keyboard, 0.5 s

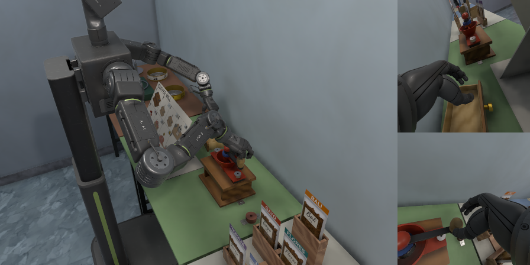R 120 805 999, 11 97 23, 95 -3 -32, 41, tips 12 13 104, 20 66 106, 6 66 105, -8 34 55, -18 33 50. L -3 909 1408, -24 96 -17, -64 -3 77, 30, tips 13 -18 104, 20 -60 105, 5 -60 105, -8 -34 55, -18 -33 50. Base. Camera 1058, -3 57 82, 100 5 0

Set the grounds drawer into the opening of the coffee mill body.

R> a7 r22 w54 i3 q18 j1 L> d22 f17 w14 i8 q19 l3 x4 thumb 0 -1 0 index 0 1 1 middle 0 1 1
